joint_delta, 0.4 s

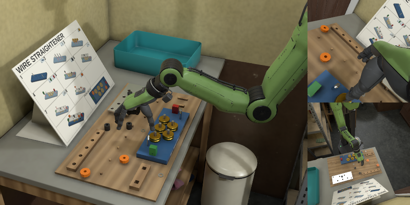R joints 17 1 97 -77 1, 574 -163 79, 0 0 -100, 100 -2 0, 91, tips 15 -7 124, 24 100 126, 6 99 125, -10 41 66. Torso joints 757. Base. Camera 439 791 808, 7 -83 -55, -100 -10 2

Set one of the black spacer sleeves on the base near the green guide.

R608536284609550460t500525500i500480499m500481500r500500499 B500500500
